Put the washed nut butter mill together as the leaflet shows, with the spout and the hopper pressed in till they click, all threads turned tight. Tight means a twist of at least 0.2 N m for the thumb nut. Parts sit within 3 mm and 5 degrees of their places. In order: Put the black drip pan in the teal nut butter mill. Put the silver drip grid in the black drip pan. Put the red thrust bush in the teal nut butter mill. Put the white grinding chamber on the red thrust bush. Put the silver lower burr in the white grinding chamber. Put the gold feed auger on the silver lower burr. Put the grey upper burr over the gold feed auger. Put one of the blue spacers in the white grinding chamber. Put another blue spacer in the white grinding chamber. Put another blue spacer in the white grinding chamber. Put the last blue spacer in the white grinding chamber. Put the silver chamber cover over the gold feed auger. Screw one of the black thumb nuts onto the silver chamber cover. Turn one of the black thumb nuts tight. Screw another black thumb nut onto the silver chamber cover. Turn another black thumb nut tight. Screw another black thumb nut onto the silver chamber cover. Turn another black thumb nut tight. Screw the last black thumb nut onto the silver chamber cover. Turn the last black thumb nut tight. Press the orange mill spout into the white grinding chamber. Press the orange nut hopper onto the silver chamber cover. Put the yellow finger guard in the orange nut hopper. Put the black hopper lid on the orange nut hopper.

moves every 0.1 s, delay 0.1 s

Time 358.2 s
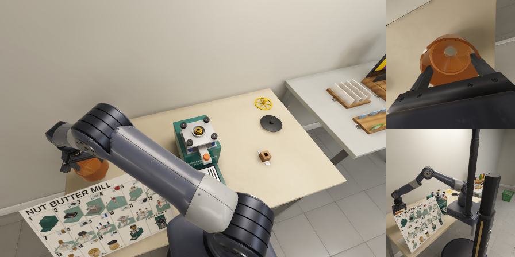C553 R392689337499600500405499470092e455582306 E483553

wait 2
R505484500
R510470501
R521463504
R533464506
R541465507
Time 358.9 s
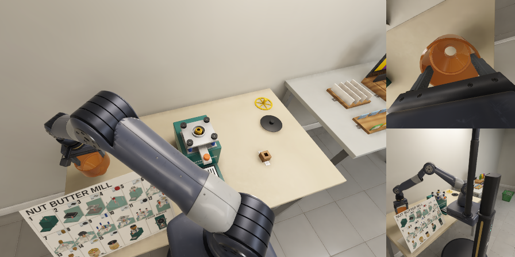C553 R399677338499600500405499470092e460573305 E483553

R544468508
R544470508
R544472508
R545473508
R546473508
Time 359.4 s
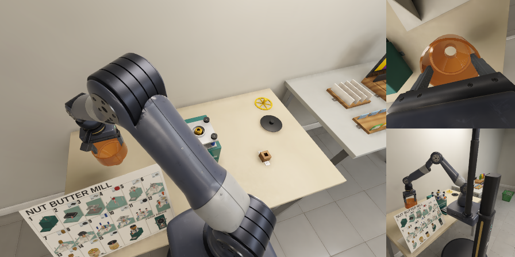C553 R422661343499600500405499470092e477553305 E483553

R546472508
R545473508
R545474508
R546474508
R546474508
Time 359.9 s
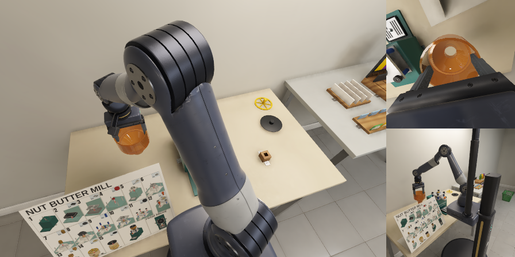C553 R446647348499600500405499470092e495540301 E483553

R546474509
R545474509
R545474508
R539477507
R530483505
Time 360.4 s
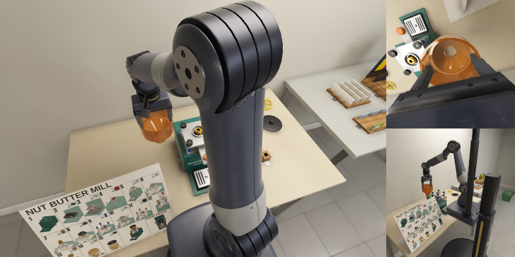C553 R470633353499600500405499470092e511531294 E483553

R516490503
R505496501
hold
hold
hold
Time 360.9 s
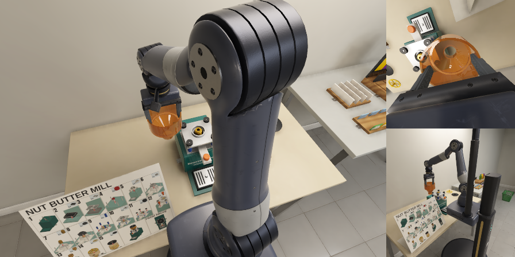C553 R476630354499600500405499470092e516530291 E483553

R514499503
R528499507
R536499510
R539499511
R540499511
